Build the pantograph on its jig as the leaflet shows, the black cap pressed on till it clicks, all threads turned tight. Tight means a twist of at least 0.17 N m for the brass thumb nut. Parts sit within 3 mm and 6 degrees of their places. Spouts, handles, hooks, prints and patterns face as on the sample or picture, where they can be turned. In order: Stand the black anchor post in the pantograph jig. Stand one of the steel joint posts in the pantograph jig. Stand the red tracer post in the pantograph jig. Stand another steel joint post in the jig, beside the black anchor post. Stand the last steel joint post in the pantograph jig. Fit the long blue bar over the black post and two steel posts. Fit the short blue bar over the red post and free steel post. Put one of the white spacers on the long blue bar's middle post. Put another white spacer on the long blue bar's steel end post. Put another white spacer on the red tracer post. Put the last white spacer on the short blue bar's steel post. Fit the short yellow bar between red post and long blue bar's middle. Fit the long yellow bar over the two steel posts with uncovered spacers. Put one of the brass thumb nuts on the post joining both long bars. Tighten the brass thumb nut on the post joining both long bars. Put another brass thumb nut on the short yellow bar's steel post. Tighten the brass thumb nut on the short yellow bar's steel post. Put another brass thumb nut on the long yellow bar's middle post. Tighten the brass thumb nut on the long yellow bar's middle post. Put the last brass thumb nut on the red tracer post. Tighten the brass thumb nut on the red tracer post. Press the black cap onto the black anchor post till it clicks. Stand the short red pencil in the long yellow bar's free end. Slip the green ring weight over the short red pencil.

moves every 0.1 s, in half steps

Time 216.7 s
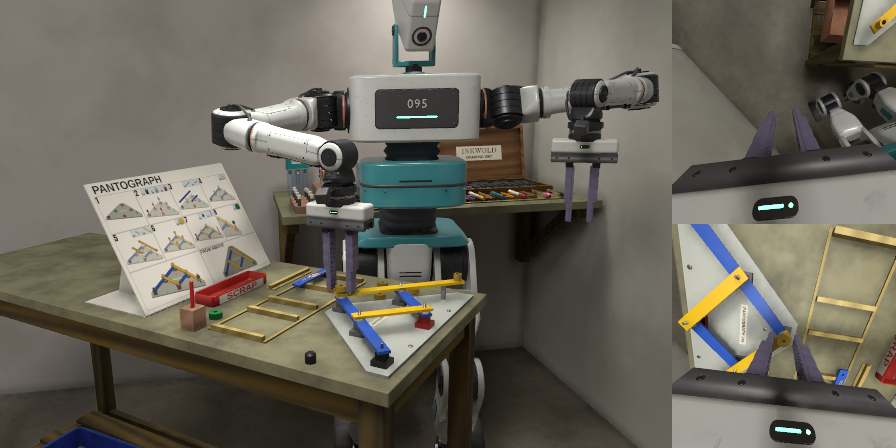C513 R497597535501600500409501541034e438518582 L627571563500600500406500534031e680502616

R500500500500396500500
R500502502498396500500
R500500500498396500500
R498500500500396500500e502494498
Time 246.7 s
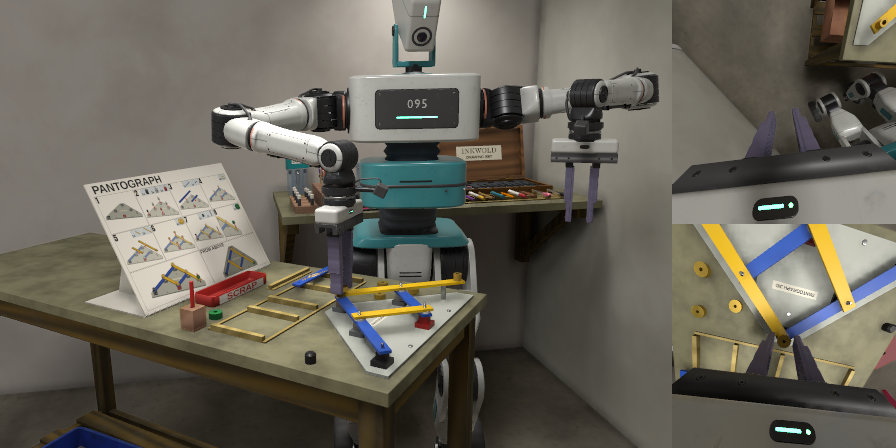C513 R497597535501600500457500410034e438517581 L627571564500600500406500534031e680502616

R500500500502540500500
R500500500500514500500
hold
R500500502500500500466
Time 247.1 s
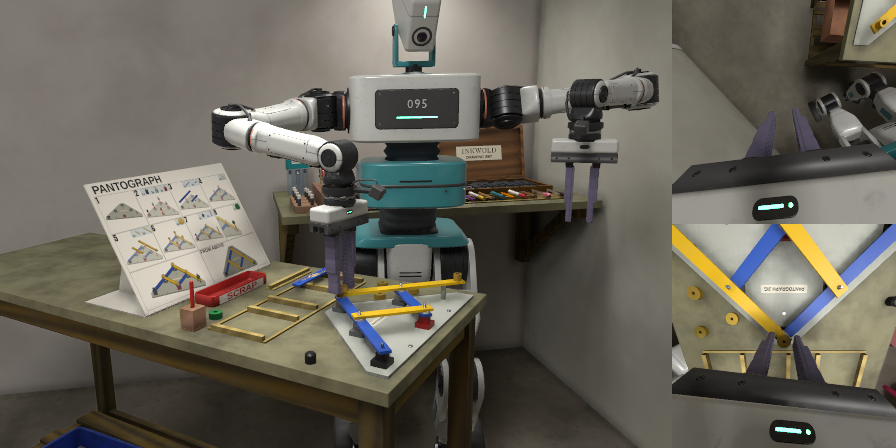C513 R497597535501600500436500423034e438518581 L627571564500600500406500534031e680502616

hold
hold
R500500500
hold
hold
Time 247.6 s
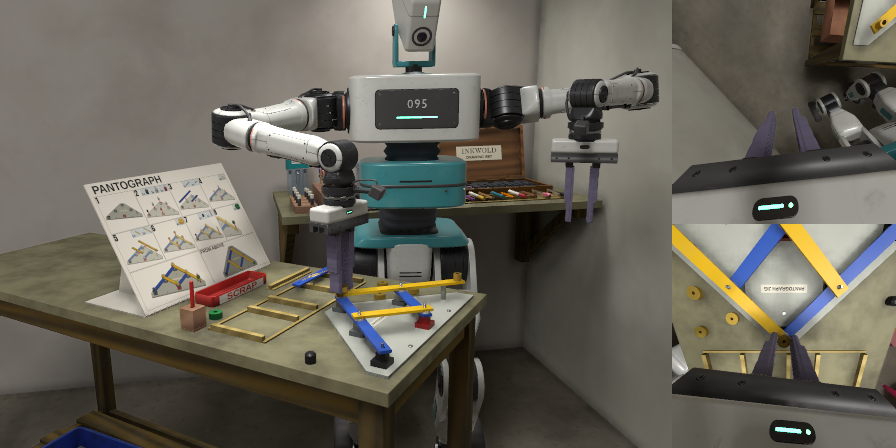C513 R497597535501600500436500423024e438518581 L627571564500600500406500534031e680502616

R500500500500536500500e496494502
R500500500500572500500
R500500500500586500500
R500500500500584500500
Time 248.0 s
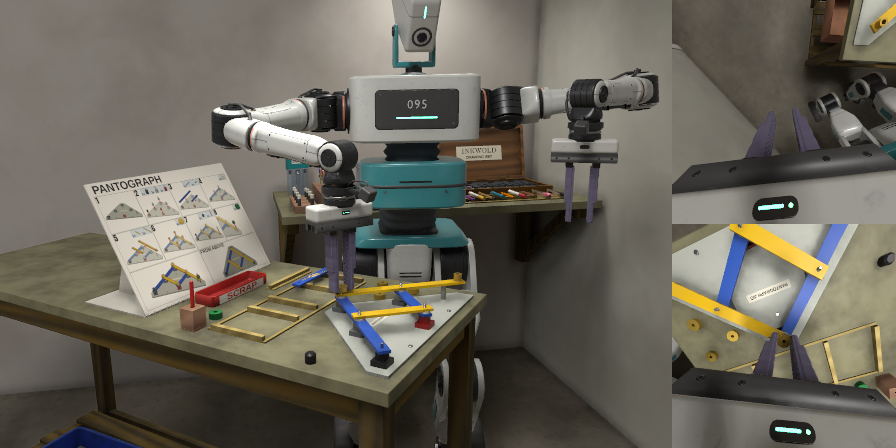C513 R497597535501600500414500449023e438517581 L627571564500600500406500534031e680503616

R500500500500570500500
R500500500500554500500
R500500500500534500500
R500500502500520500500
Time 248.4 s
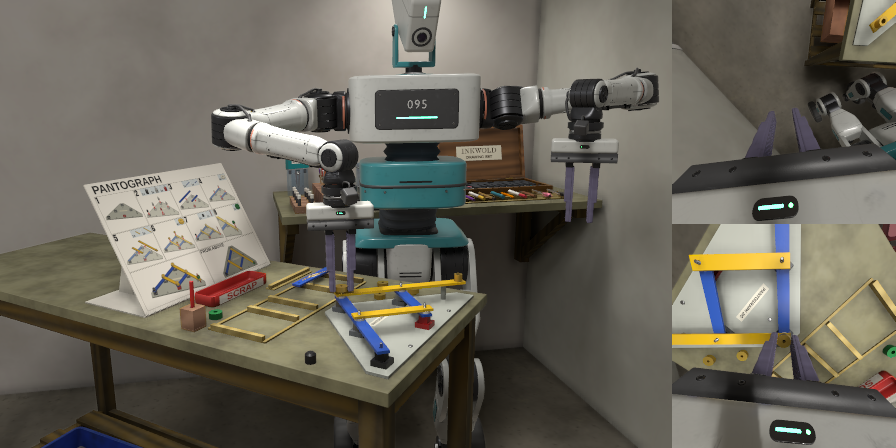C513 R497597535500600500400500495024e438518581 L627571564500600500406500534031e680503616

R500500500500516498500
R500500500502516498500
R500500500502514500500
R500500500500516500500
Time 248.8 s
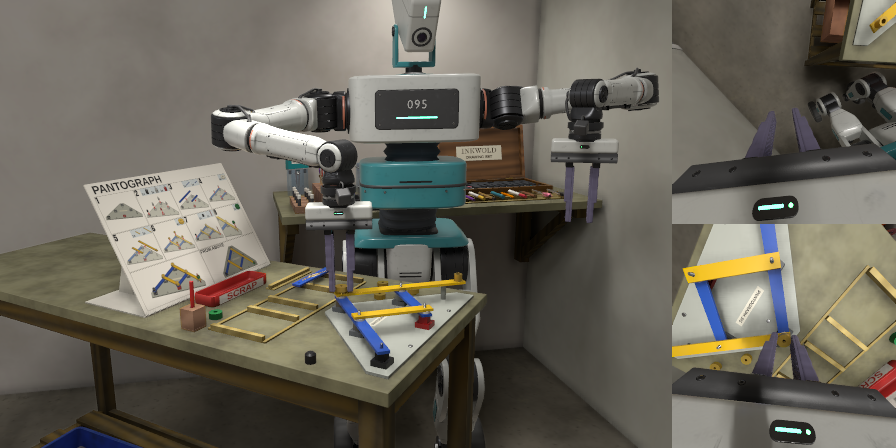C513 R497597535501600500400501506024e438518582 L627571564500600500406500534031e680503616

R500500500500526500500
R500500500500536500500
R500500500500542500500
R500500500500542500500e502494498
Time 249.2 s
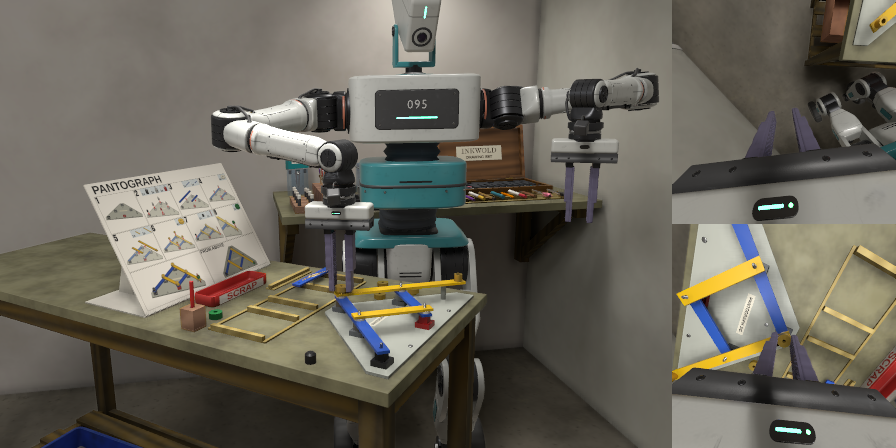C513 R497597535501600500405501530023e438519582 L627571564500600500406500534031e680503616

R500500500500544500500
R500500500500542500500
R500500500500526500500
R500500500500510500500
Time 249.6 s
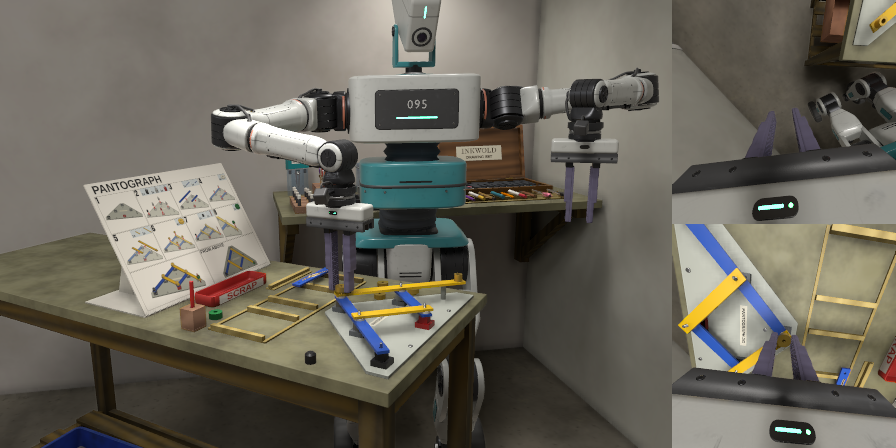C513 R497597535501600500416501554024e438518582 L627571564500600500406500534031e680503616

hold
hold
R500500500500520500500
R500500500500536500500
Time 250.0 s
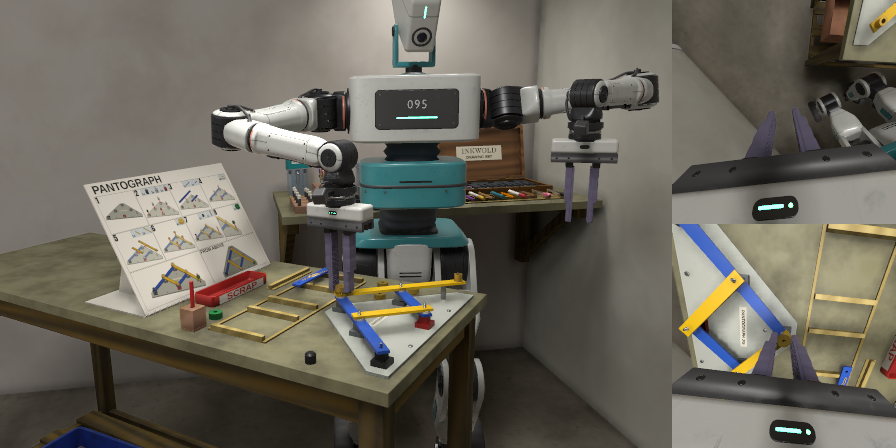C513 R497597535501600500417501556024e438518582 L627571564500600500406500534031e680503616

R500500500500542500500
R500500500500540500500
R500500500500526500500
hold
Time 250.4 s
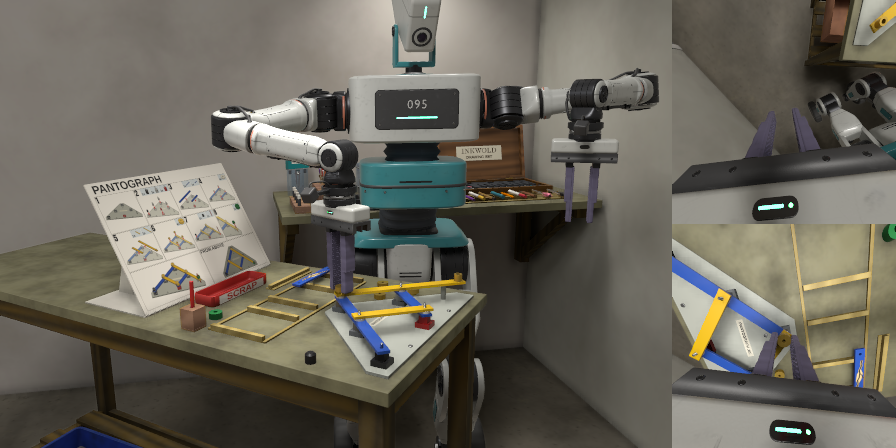C513 R497597535501600500437501578024e438519582 L627571564500600500406500534031e680503616

hold
R500500500500518500500
R500500500502538500500
R500500500502546500500
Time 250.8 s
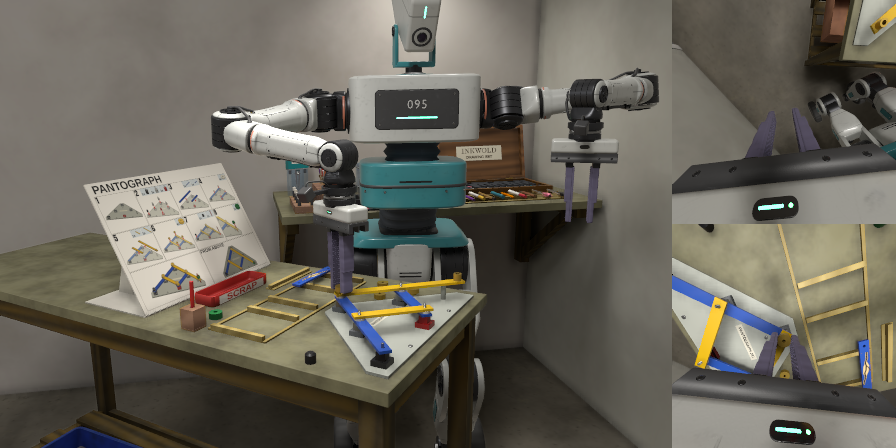C513 R497597535501600500449500586023e438519582 L627571564500600500406500534031e680503616

R500500500500542500500
R500500500500528500500
R498500500500512500500
hold
